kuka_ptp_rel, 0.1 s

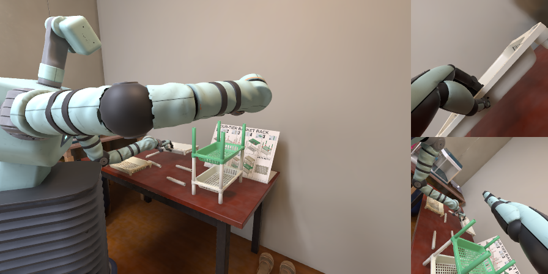R joints 90 74 -64 70 -51 98 70, 576 -235 992, -4 48 -87, -8 87 49, 25, tips 47 87 62, 22 120 82, 4 129 86. L joints 27 10 32 89 -4 -36 27, 604 502 686, 48 31 -82, -68 -46 -57, 0, tips 13 -36 104, 20 -45 105, 6 -44 105. Torso joints 133. Base. Camera 310 -812 1109, 38 90 -24, 92 -38 2

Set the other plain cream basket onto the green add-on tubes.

R: PTP_REL {A1 -0.05, A2 -0.04, A3 -0.02, A4 -0.06, A5 0.00, A6 0.01, A7 -0.06}
R: GRIP(24.9)
L: PTP_REL {A1 -1.22, A2 2.43, A3 -2.62, A4 3.03, A5 4.75, A6 -2.83, A7 1.12}
